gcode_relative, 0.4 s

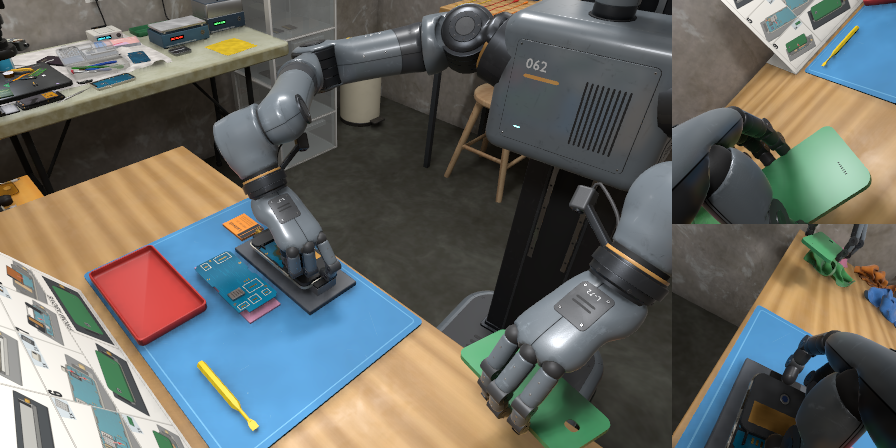R 545 -189 835, -10 2 -100, 23 97 0, 30, tips 17 13 110, 27 77 109, 6 43 71, -13 40 63. L 570 164 911, -1 1 -100, -94 34 1, 67, tips 17 -6 123, 28 -90 124, 6 -90 125, -17 -91 121. Camera 933 226 1355, -58 -54 -61, -67 74 -1

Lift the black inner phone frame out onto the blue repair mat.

T1 G91 G1 X0.2 Y0.0 Z3.4 A0.0 B0.0 C0.0 S15.3
T2 G91 G1 X0.0 Y0.0 Z0.0 A0.0 B0.0 C0.0 S52.0
T2 M100 (thumb) -1.3 0.6 -0.2
